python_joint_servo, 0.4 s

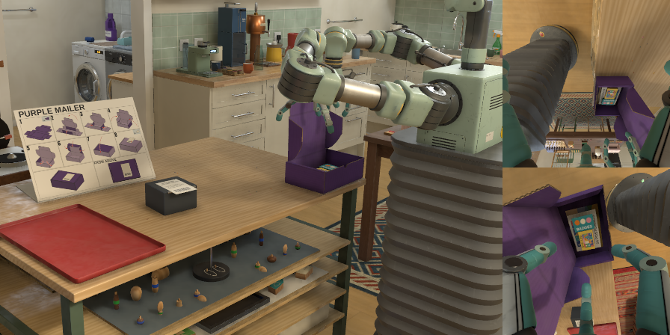R joints 106 14 -93 86 -112 112 79, 509 -22 1143, 0 0 -100, -71 70 0, 89, tips 0 -57 146, 43 25 147, -43 25 146. L joints 114 61 -92 123 -99 108 60, 378 244 1169, 0 -21 -98, 87 49 -10, 142, tips 0 109 127, 95 -55 129, -95 -55 129. Torso joints 440. Base. Camera -669 1713 1587, 63 -71 -30, -74 -67 3
right.servo_j([1.848, 0.248, -1.620, 1.500, -1.952, 1.962, 1.385])
right.gripper.move(0.089)
right.move_thumb(0.000, -0.057, 0.146)
right.move_index(0.043, 0.025, 0.147)
right.move_middle(-0.043, 0.025, 0.146)
left.servo_j([1.983, 1.072, -1.599, 2.152, -1.730, 1.877, 1.040])
left.gripper.move(0.142)
left.move_thumb(0.000, 0.109, 0.127)
left.move_index(0.095, -0.055, 0.129)
left.move_middle(-0.095, -0.055, 0.129)
torso.move(0.440)
base.move(0.000, 0.000, 0.000)

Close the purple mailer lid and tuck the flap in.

right.servo_j([1.993, 0.107, -1.705, 1.038, -1.894, 2.115, 1.148])
right.gripper.move(0.057)
right.move_thumb(0.000, -0.043, 0.146)
right.move_index(0.028, 0.016, 0.147)
right.move_middle(-0.027, 0.016, 0.147)
left.move_middle(-0.095, -0.055, 0.128)
